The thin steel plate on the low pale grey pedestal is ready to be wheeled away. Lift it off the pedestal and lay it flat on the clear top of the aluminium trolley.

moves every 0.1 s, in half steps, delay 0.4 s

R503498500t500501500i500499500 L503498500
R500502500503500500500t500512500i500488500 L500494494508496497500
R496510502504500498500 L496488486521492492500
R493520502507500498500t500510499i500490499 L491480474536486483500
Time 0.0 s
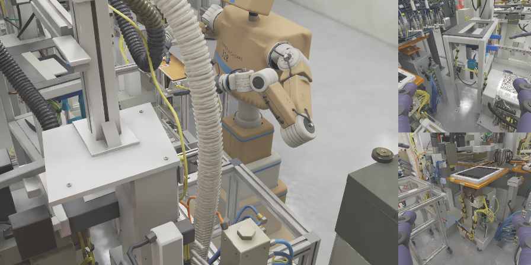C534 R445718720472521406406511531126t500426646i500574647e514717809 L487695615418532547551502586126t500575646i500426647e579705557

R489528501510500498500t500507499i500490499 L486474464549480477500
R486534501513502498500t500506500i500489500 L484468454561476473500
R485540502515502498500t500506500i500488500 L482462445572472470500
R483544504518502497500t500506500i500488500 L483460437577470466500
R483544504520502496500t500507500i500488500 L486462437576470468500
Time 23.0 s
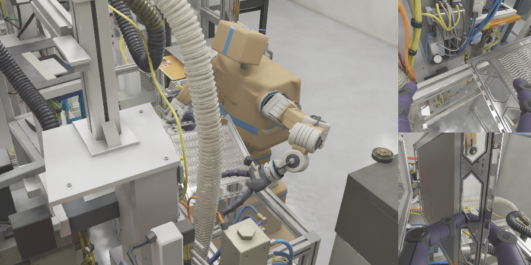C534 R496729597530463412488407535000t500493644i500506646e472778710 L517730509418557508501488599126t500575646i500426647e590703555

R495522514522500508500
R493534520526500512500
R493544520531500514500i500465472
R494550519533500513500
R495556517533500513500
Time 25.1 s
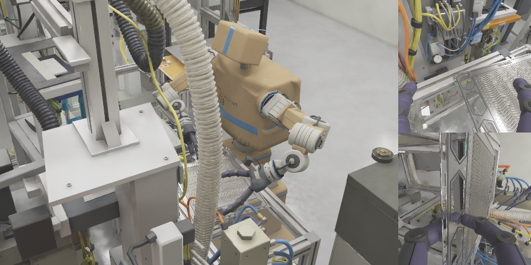C534 R497759590534539414514408464000t500488646i500502643e460751700 L517730509418557508501488599126t500575646i500426647e590703555

Rt500495499i500505500 L488502505470510482500
Rt500493499i500513502 L488502505470510482500
Rt500494499 L489502506470510482500
R502498504t500498500i500510502 L489504506470510482500
Rt500501500 L488504505473510482500
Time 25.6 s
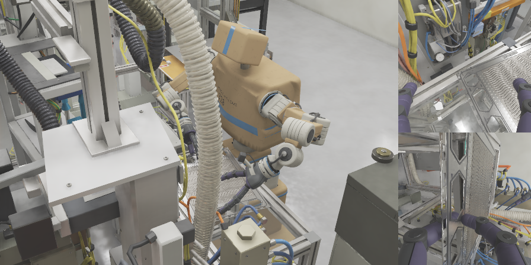C534 R497759590534539414514408464001t500486647i500503643e460751700 L515731510425566503506502600126t500575646i500426647e589700556

Ri500503501 L488504505473510482500
L489506506470510482500
L489506506470510482500
L489508506470510482500e493488505
L490510505472510483500
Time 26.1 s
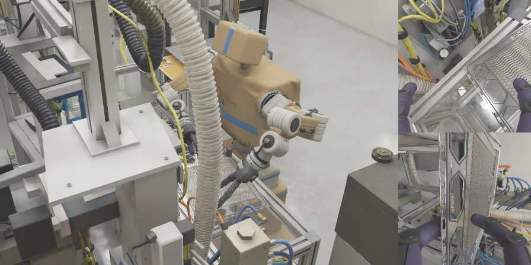C534 R497759590534539414514408463020t500480646i500516646e460751700 L512733509436577491518527595126t500575646i500426647e587698557

L492512506473510482500
L490512505473510482500
L490514505470510482500
L492514506472510483500
L492514506476510485500
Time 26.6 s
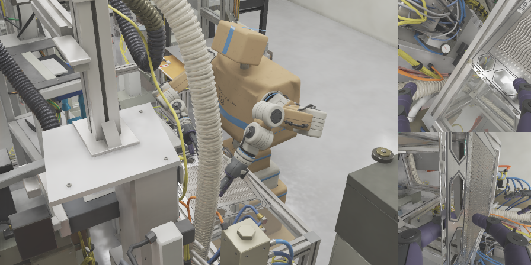C534 R497759590534539414514408463020t500481646i500518646e460751700 L509736510448582474534547582126t500575646i500426647e587696558

L493514505479508487500
L497520503488504492500
L500526503
L502524504
L503516503
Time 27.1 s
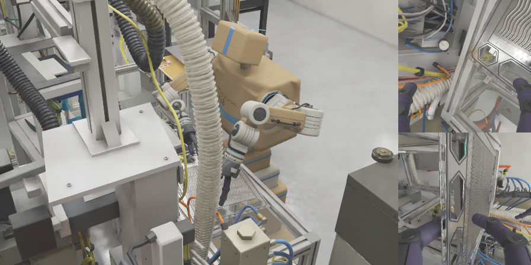C534 R497759590534539414514408463020t500481646i500518646e460751700 L507741510459581458549559564126t500575646i500426647e584695558

L504506498
L509500492500498500500
L516498482500496500500
L524496470500494500500
L533496457500492500500
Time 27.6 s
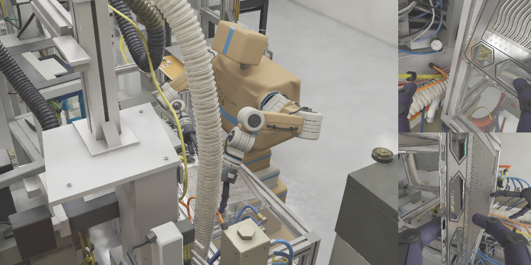C534 R497759590534539414514408463020t500481646i500518646e460751700 L506748509461580455553560560126t500575646i500426647e584698556

L539496446499492502500
L542498443499490502500
L544498443498490499500
L542496443498490499500
L540494445497490500500
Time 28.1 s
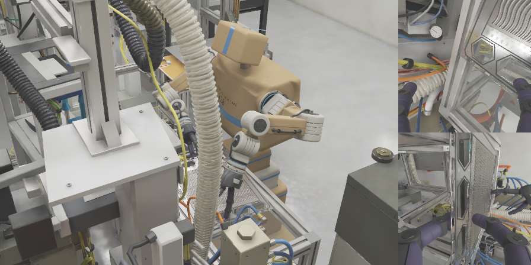C534 R497759590534539414514408463020t500481646i500518646e460751700 L511748502463580454550560563126t500575646i500426647e586699556

L536494452497492500500
L530496463497492500500
L521496473t500499500
R500494503 L516496482498496499500
R500486503 L513496488
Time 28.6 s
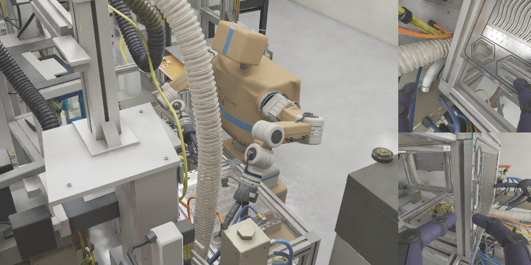C534 R497759590534539414514408463020t500481646i500518646e460751700 L523748486467580450544560567126t500575646i500426647e586701555

R503474503 L514498491
R503454505 L512494495502494501500i500496498
R498436511 L511484499i500494498
R493432523 L512462511499492504500i500493497
R491438532 L513444525495492506500i500493497
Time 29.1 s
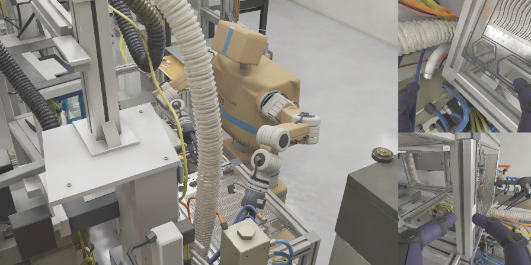C534 R496758591534539414514408464020t500481646i500518646e460751700 L527747479468580449543560567126t500574646i500429648e584701555

R489454533 L502446534496496505500i500499499
R489470528 L493456529
R494486516 L493474517i500492497
L499490507
R502498501 Li500499500
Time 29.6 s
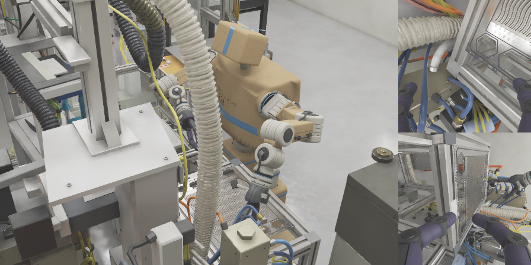C534 R496744594534539414514408463020t500481646i500518646e457742699 L529741480468578447541562567126t500574646i500429648e586699556

Li500501501
L500496506
hold
R500496506
hold
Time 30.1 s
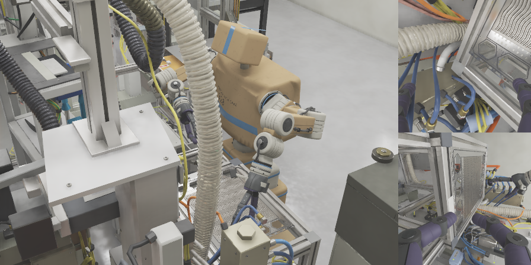C534 R494740597534539414514408463020t500481646i500518646e455740701 L528736483468578446540563567126t500574646i500424646e586697557

hold
hold
R499492510t500488500i500513500 L496494510508498507500
R497488516502502501500t500476500i500525500 L493492517516496512500
R494484522502504501500t500467500i500535500e491482508 L490488526522496517500
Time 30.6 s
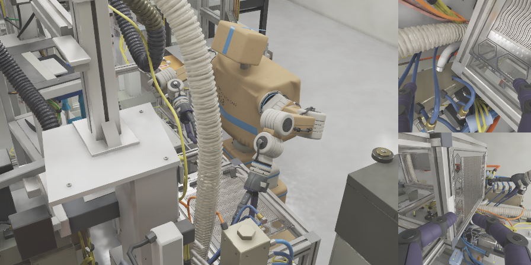C534 R494740598534539414514408463020t500481646i500518646e455740701 L528736484468578446540563567126t500574646i500426647e587697557

R493484526502506501500t500463500i500538500 L491488529527496521500
R492482527503506500500t500467500i500534500 L489488530528494522500
R492480525503506500500t500481500i500523499 L488490529528492522500
R492482525504506501500 L488490529528494522500
R493482526t500496499 L489488530530494524500e476492503
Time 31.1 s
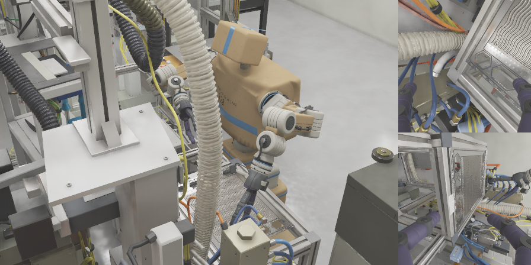C534 R493738601532540414514408462076t500453647i500545647e454738703 L526735487461581456532557576126t500574646i500426647e585696557

R493482526502504501500 L489490530530494521500e482490505
R492482527502506501500t500499499 L488488532530494521500e490492505
R492482527504506501500e488472516 L491488532530494524500
R493482526504506501500t500501500e486460522 L491490532530494524500
R493482526 L489492530528494522500
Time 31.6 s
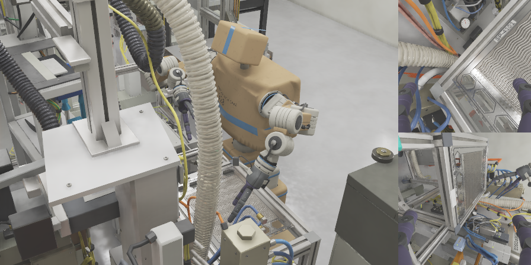C534 R490734607527543414512410459126t500426646i500574646e451734706 L522733495446581475516539591126t500574646i500426647e580694558

R493482526503504500500e490470518 L489492530528494522500e521516494
R493482526504506501500e490464521 L488492532528494522500
R493480526503506503500e493470517 L491492532528494522500
R494482522502504501500e494478516 L493492526524496518500
R495490514e498482511 L494494519518498513500
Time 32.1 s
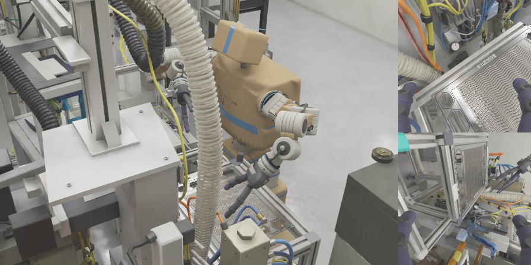C534 R488730614522545413511411456126t500426646i500574646e448727711 L518730502431572493504514599126t500574646i500426647e581694558

R496494510500502500500e498490509 L497494513
hold
R502496504500500500500
hold
hold
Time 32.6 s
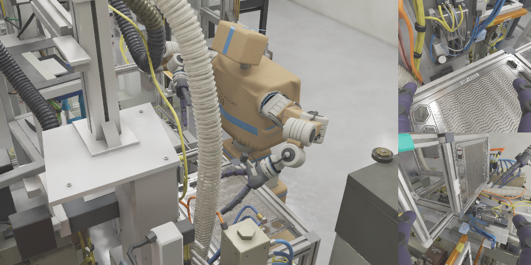C534 R486726619518547413510412454126t500426646i500574646e446720716 L516728508421561504499492600126t500574646i500426647e588700556

hold
hold
hold
hold
hold
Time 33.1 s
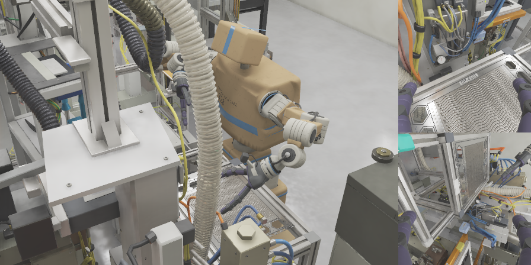C534 R486726619518547413509412454126t500426646i500574646e446719716 L516728508420560504500492600126t500574646i500426647e589700556

hold
hold
hold
hold
hold
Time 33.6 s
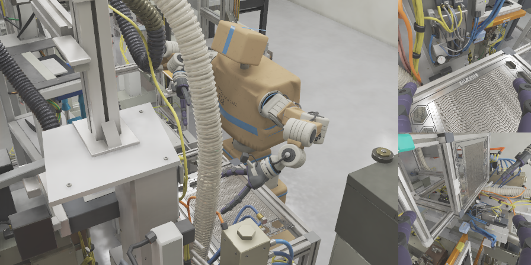C534 R486726619518547413509412454126t500426646i500574646e446719716 L516728508421561504500492600126t500574646i500426647e589700556

done
